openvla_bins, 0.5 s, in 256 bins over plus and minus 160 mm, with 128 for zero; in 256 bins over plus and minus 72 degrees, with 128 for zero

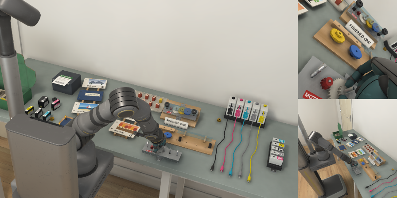R 45 230 1708, -6 82 56, 56 -44 70, 6, tips 14 25 91, 16 48 92, 5 37 56. Base. Camera 1166, 7 -82 -56

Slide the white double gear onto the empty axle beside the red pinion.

128 127 128 128 128 128 61 127 120 128 126 138 128 128 127 132 128 128 128
